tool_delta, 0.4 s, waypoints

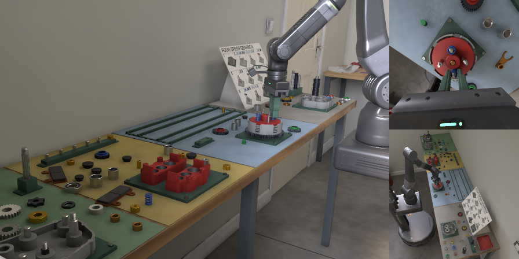R 287 349 1458, 0 100 0, -21 0 98, 16. Base. Camera 1283, 1 27 96, 100 -3 0

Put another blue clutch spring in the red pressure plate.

R500500495500500500515 B500500500
